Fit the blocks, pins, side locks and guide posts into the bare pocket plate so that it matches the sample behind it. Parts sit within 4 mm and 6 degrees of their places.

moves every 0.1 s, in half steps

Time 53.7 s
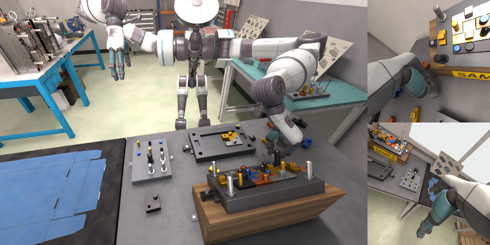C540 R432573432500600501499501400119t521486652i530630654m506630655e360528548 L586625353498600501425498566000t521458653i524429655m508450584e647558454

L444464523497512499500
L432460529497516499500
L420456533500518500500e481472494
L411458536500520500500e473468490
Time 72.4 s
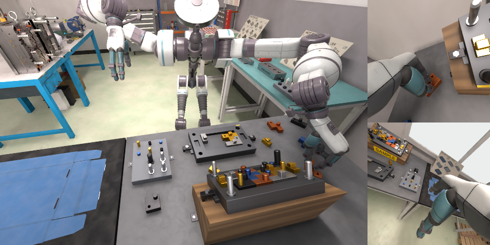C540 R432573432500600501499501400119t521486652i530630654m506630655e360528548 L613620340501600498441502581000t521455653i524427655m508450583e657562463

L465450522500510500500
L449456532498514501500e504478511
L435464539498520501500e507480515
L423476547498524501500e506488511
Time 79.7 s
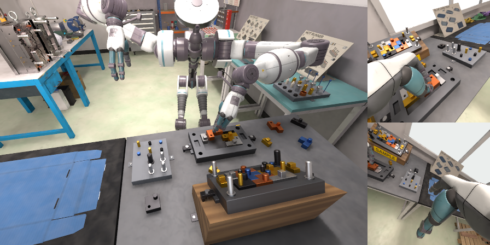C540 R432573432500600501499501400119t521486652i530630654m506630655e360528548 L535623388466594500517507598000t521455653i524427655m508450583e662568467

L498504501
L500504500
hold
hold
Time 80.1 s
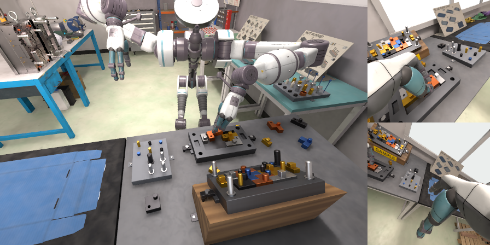C540 R432573432500600501499501400119t521486652i530630654m506630655e360528548 L534623388466594500517507598000t521455653i524427655m508450583e662569467

hold
hold
L500502500
L500506500
L500510500
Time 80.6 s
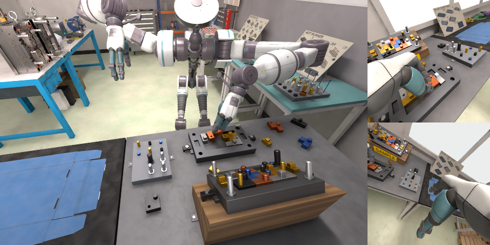C540 R432573432500600501499501400119t521486652i530630654m506630655e360528548 L534624388466594500517507598000t521455653i524427655m508450583e662569466

L501514502
L501514502500502500500
L501514502500504500500
L500516500
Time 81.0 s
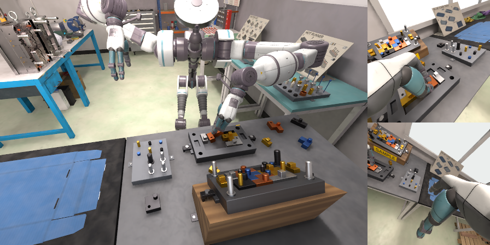C540 R432573432500600501499501400119t521486652i530630654m506630655e360528548 L534625388466594500519507598000t521455653i524427655m508450583e662570466

L502516499
L502516499
hold
L500516500
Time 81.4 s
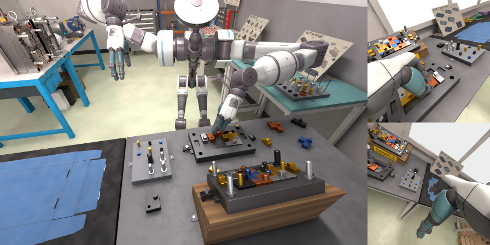C540 R432573432500600501499501400119t521486652i530630654m506630655e360528548 L534626388466594499519508598000t522455653i524427655m508450583e662570466

hold
hold
L500508500e500494500
L500498500
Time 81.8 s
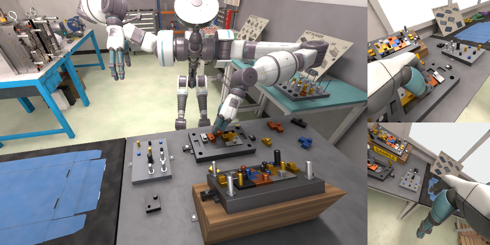C540 R432573432500600501499501400119t521486652i530630654m506630655e360528548 L534625388466594499519507598000t522455653i524427655m508450583e662570466

L500484500
L500472500
L500470500
L501478502
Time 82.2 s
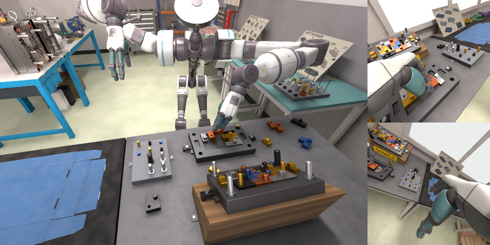C540 R432573432500600501499501400119t521486652i530630654m506630655e360528548 L534622388466594500519507598000t521455653i524427655m508450583e662568467

L501486502
hold
hold
hold
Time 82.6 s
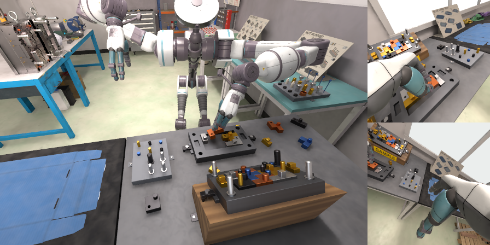C540 R432573432500600501499501400119t521486652i530630654m506630655e360528548 L534620388466594500519507598000t521455653i524427655m508450583e662567467

hold
L502502499503502514500
L504504499507502527500e528528527
L508506497510504535500
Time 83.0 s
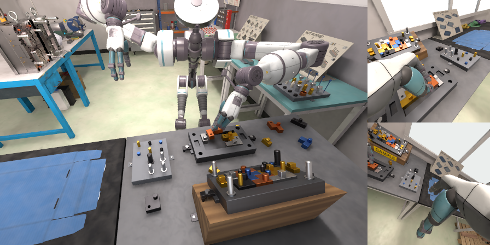C540 R432573432500600501499501400119t521486652i530630654m506630655e360528548 L534621388455589504519506598000t521455653i524427655m508450583e664570469

L508504497507504534500
L506502498505502521500
hold
hold
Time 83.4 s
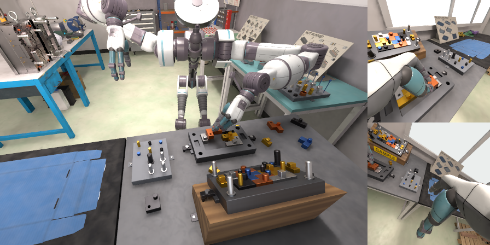C540 R432573432500600501499501400119t521486652i530630654m506630655e360528548 L534621388444583507520505598000t521455653i524427655m508450583e668575473

hold
hold
hold
L504502499501498508500
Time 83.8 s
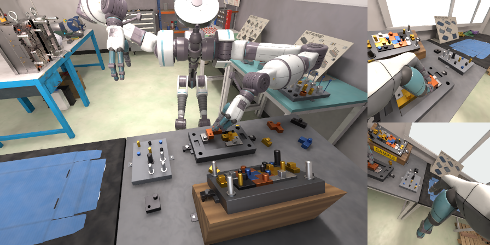C540 R432573432500600501499501400119t521486652i530630654m506630655e360528548 L534621388444582507520505598000t521455653i524427655m508450583e668575473

L506504498502496512500
L504508499
L500506500501500504500e503498503
L499508503
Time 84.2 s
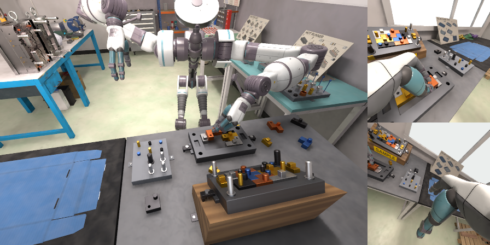C540 R432573432500600501499501400119t521486652i530630654m506630655e360528548 L535623388439579508519505598000t521455653i524427655m508450583e669577474

L500506500
hold
hold
hold
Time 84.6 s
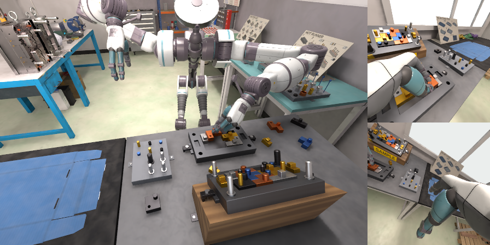C540 R432573432500600501499501400119t521486652i530630654m506630655e360528548 L535624388440579508519505598000t521455653i524427655m508450583e669577474

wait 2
L501500502
L501504502
L501508502
L500510500
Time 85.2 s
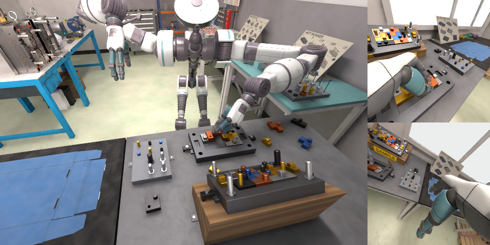C540 R432573432500600501499501400119t521486652i530630654m506630655e360528548 L535625388440579508519505598000t521455653i524427655m508450583e669577474

L498512501500502500500
L498510501
L499506503500502500500
L501504502
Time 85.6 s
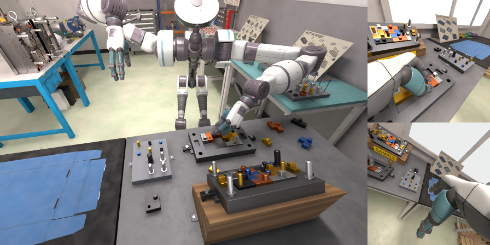C540 R432573432500600501499501400119t521486652i530630654m506630655e360528548 L534628388440579509520504598000t521455653i524427655m508450583e668579474

hold
hold
L500498500
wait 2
L500500500t502489497i502512497m500501501
Lt499500500i500501500m500500499
Lt500501500i500499500m500499500
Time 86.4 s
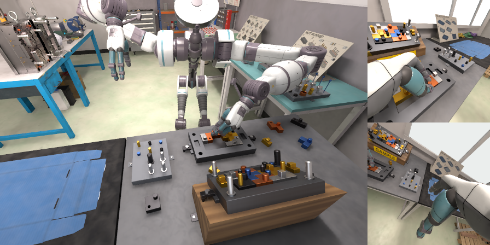C540 R432573432500600501499501400119t521486652i530630654m506630655e360528548 L534628388440579509520504598000t520457653i524425656m508450583e668579474

Lm500499500
Lt500500499i500500499
Lt500501500i500500499
Lt500505500i499496499
Lt501508500i499493499m500499504
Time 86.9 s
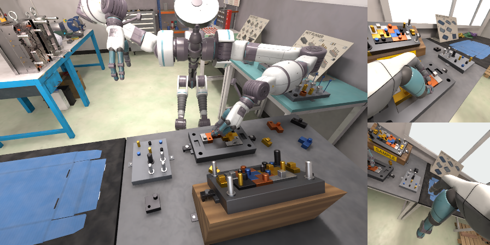C540 R432573432500600501499501400119t521486652i530630654m506630655e360528548 L534628388440579509520504598004t520460653i523423655m508449584e668579474

Lt501506500i499494500m500498505
Li500498500m500499504
L497490499m500500503
L497474497499500498500m500500503
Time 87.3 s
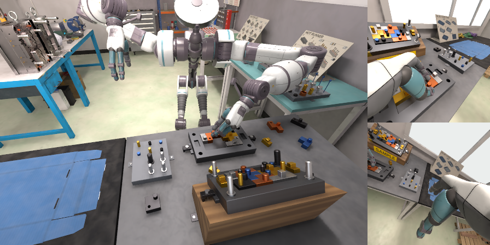C540 R432573432500600501499501400119t521486652i530630654m506630655e360528548 L534627388440579509520504598011t521464653i523419655m508448589e668579473

L490458489499500496500
L482450479498500494500m500499502e482468479
L470448466499500492500m500498501e466462461
L456452451498500488500m500498501e450458445
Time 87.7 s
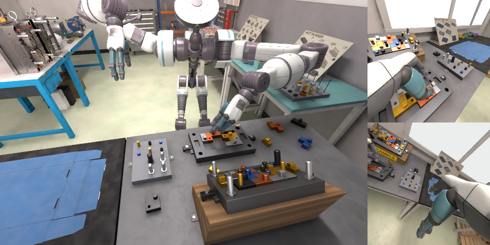C540 R432573432500600501499501400119t521486652i530630654m506630655e360528548 L530617383444582508520504598011t521464653i523419655m508447591e664573469

L443464437496498482500m500499501e430458429
L434478427496498480500m500499502e414462419
L429486420496498480500e406464420
L428494417497498478500e396466421
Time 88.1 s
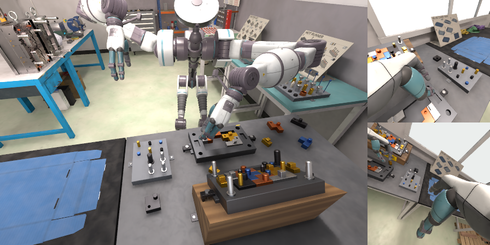C540 R432573432500600501499501400119t521486652i530630654m506630655e360527548 L516612367455589506520504598012t521464653i523419655m508446593e648565453

L428498417494498477500e391468427
L426500417494498477500e385468433
L425498415495498479500e380472439
L425500415495498479500e376478444
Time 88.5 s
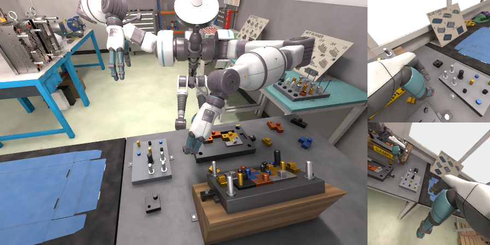C540 R432573432500600501499501400119t521486652i530630654m506630655e360528548 L503612352469595504520503598012t521464653i523419655m508446593e624559439

L425504415495496479500e372486450
L428510417494496477500e367494456
L428522418493498479500e367502462
L432534422493498479500e365510469
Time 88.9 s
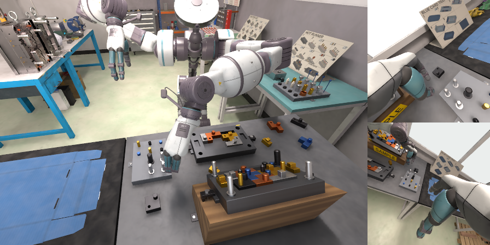C540 R432573432500600501499501400119t521486652i530630654m506630655e360528548 L487615332485599501519502598012t521464653i523419655m508446593e596557429

L438544428494498481500e371524474
L443550437494498483500e380530483
L454546446496498487500
L468540460496498489500
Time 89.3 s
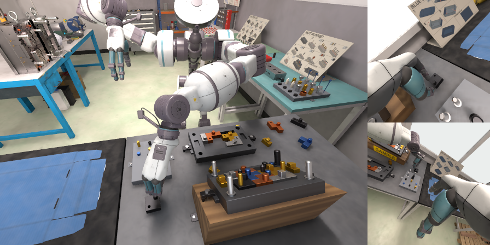C540 R432573432500600501499501400119t521486652i530630654m506630655e360528548 L476624320497600500518501598012t521464653i523419655m508446593e570563426

L480526473
L489516487497500497500
L497508492
L501504496497500499500
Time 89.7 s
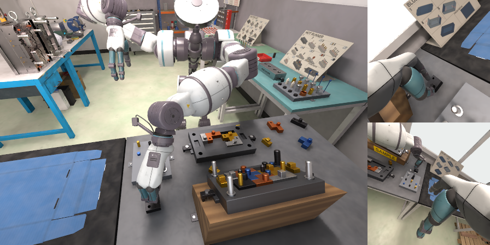C540 R432573432500600501499501400119t521486652i530630654m506630655e360528548 L474627317499600498518502598012t521464653i523419655m508446593e563567425

hold
hold
hold
hold
L501508502
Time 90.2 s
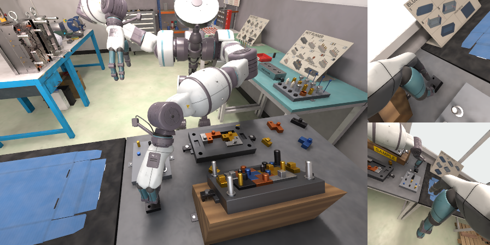C540 R432573432500600501499501400119t521486652i530630654m506630655e360528548 L474627317499600498518503598012t521464653i523419655m508446593e562567425

L503518501500498500500
L502524499
L499520498
L500514500
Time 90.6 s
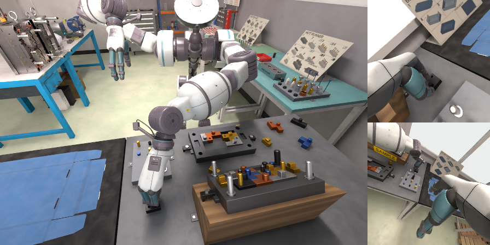C540 R432573432500600501499501400119t521486652i530630654m506630655e360528548 L474631317499600498517502598012t521464653i523419655m508446593e563569425

L500510500
L500506500
hold
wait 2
Lt500496500i500504500
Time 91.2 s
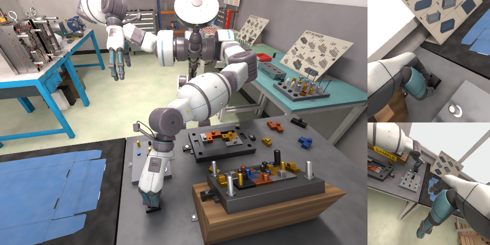C540 R432573432500600501499501400119t521486652i530630654m506630655e360528548 L474632317499600498517502598012t521464653i523419655m508446593e563569425

L500498500
hold
Lt500497500i500504500
hold
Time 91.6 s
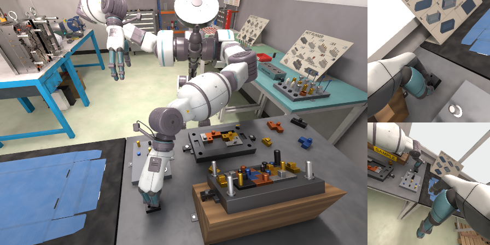C540 R432573432500600501499501400119t521486652i530630654m506630655e360528548 L474632317499600498517503598006t521460653i524423655m508446593e563569425

Lt500497500i501504500
Lt500497500i501504500
Lt500497500i500499500
Lt500501500i500501500
Lt500493498i501509497m500500498
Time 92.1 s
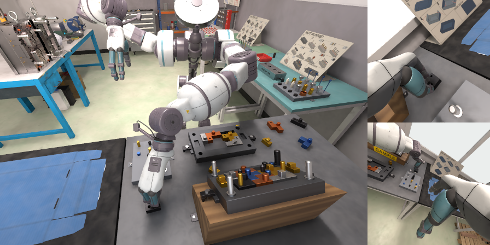C540 R432573432500600501499501400119t521486652i530630654m506630655e360528548 L474632317499600498517503598002t522458653i524425655m508446593e563569425

Lt502485495i503518494m500501496
Lt502480493i504522492
Lt502480493i503520492m500500496
Lm500500496
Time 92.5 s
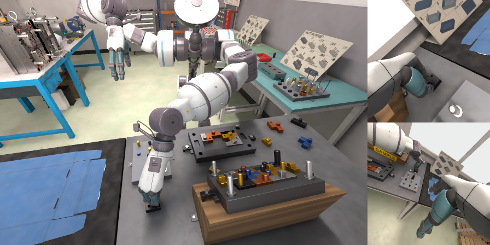C540 R432573432500600501499501400119t521486652i530630654m506630655e360528548 L474632317499600498517503598000t522457652i525428654m508446589e563569425

Lm500500496
Lt503480493m500500496
L500496500m500500496
L500490500
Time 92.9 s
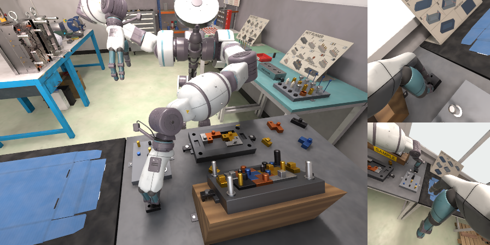C540 R432573432500600501499501400119t521486652i530630654m506630655e360528548 L474632317499600498517502598000t521457652i524428654m508446583e563569425

L500482500m500500496
L500474500
L501468502e499480503
L501468502m500499498e502478506
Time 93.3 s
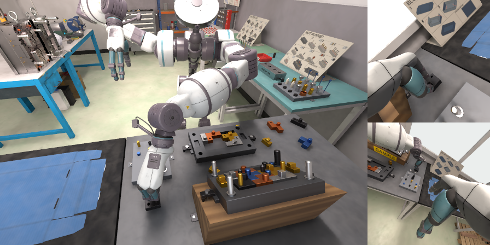C540 R432573432500600501499501400119t521486652i530630654m506630655e360528548 L474627317499600498517502598000t521456652i524428654m509446580e563567425

L501474502
L500484500
L500492500
hold
L500496500
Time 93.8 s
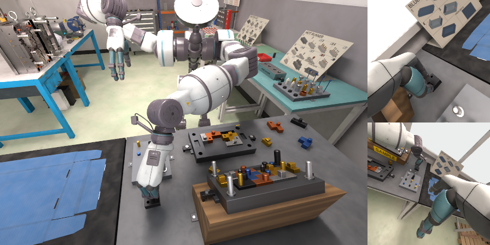C540 R432573432500600501499501400119t521486652i530630654m506630655e360528548 L474625317499600498517502598000t521456652i524428654m509445579e562565425

hold
Lm499502503
hold
Lm499502503
Lm500502502
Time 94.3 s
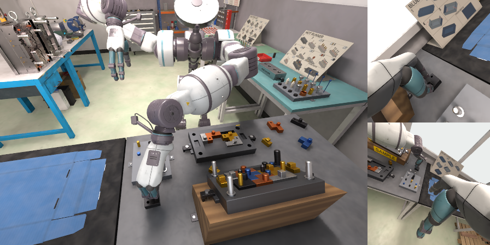C540 R432573432500600501499501400119t521486652i530630654m506630655e360528548 L474625317499600498517502598000t521456652i524428654m508447582e562565425

L500496500498500501500m500502502
Lm500502502
Lm500502502
hold
hold
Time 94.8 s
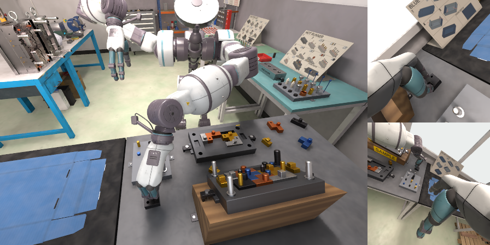C540 R432573432500600501499501400119t521486652i530630654m506630655e360528548 L474625317499600497517503598000t521456652i524428654m508450585e563565425

hold
L513492515
L527488529
L542482543
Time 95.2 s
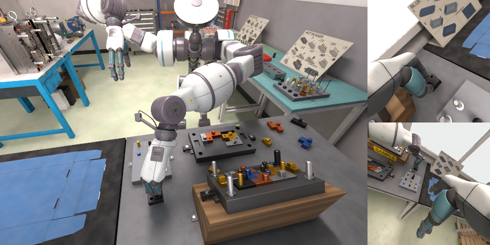C540 R432573432500600501499501400119t521486652i530630654m506630655e360528548 L478624321499600497517503598000t521456652i524428654m508450585e568563426

L549478553499502503500
L559472563e600458515
L566472571e607458523
L570470578501502502500e609458529
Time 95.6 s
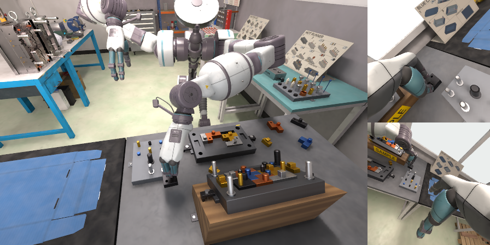C540 R432573432500600501499501400119t521486652i530630654m506630655e360528548 L490619334498600495518505598000t521456652i524428654m508450585e588555428

L573476579501502502500e611466535
L575480578499500503500e605472537
L573486579501500502500e602480540
L573490579501502502500e599484543
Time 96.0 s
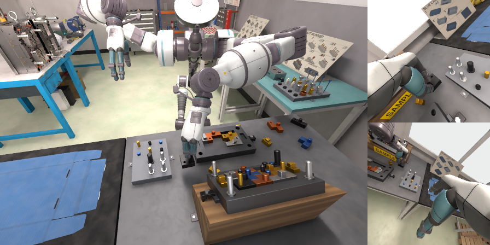C540 R432573432500600501499501400119t521486652i530630654m506630655e360528548 L504616348497600494519507598000t521456652i524428654m508450585e611549436

L573496579501502502500e596488546
L573502579e592496547
L570506576501500502500e585500547
L563508568e576506544
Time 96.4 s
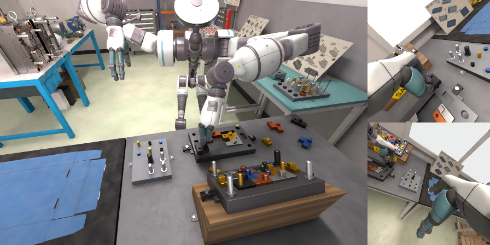C540 R432573432500600501499501400119t521486652i530630654m506630655e360528548 L519617364495600493519508598000t521456652i524428654m508450585e630548446

L555506557501502502500e565504542
L542506545
L530502532
L516502518
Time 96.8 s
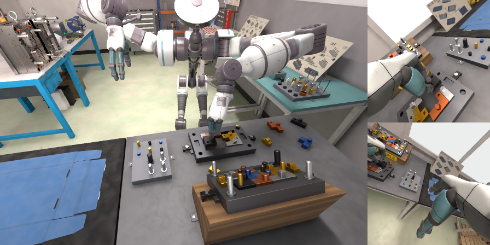C540 R432573432500600501499501400119t521486652i530630654m506630655e360528548 L529619375494600493520508598000t521456652i524428654m508450585e641550453

L507500508
hold
hold
L500496500
hold
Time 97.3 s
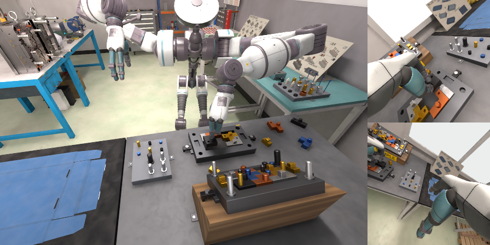C540 R432573432500600501499501400119t521486652i530630654m506630655e360528548 L529619375494600493520508598000t521456652i524428654m508450585e642550453

hold
L503506501499500503500
L505514503499500504500
L504516501
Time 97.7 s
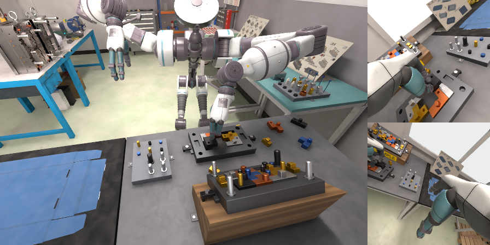C540 R432573432500600501499501400119t521486652i530630654m506630655e360528548 L530621376493599493520508598000t521456652i524428654m508450585e644552454

L500512500
L500512500
L499512503
L500510500
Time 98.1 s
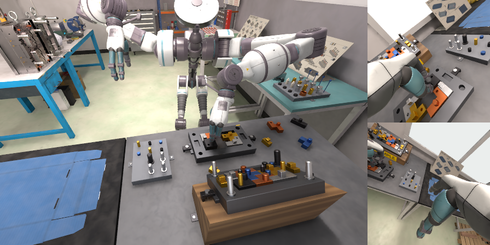C540 R432573432500600501499501400119t521486652i530630654m506630655e360528548 L529624376492599493520508598000t521456652i524428654m508450585e644554453

L500510500e497498499
L500510500
L498508501
L498506501
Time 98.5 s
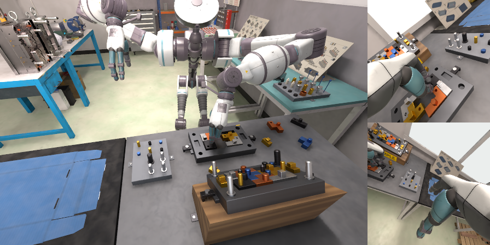C540 R432573432500600501499501400119t521486652i530630654m506630655e360528548 L529627376492599493520508598000t521456652i524428654m508450585e643554453

L498504501
hold
hold
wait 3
L500500500t502490497i502510497m500501501
